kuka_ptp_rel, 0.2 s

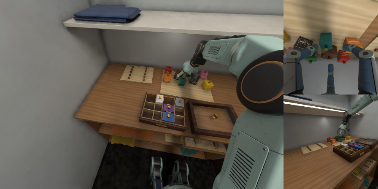R joints 0 22 79 5 43 -67, 639 9 117, 40 5 -92, 39 89 22, 72, tips 0 -44 146, 38 22 146, -38 22 146. Torso joints 117. Base. Camera 66 222 560, 62 10 -78, 16 -99 0

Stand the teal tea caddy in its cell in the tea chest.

PTP_REL {A1 1.15, A2 1.39, A3 -2.04, A4 1.24, A5 -0.58, A6 -3.23}
GRIP(72.7)
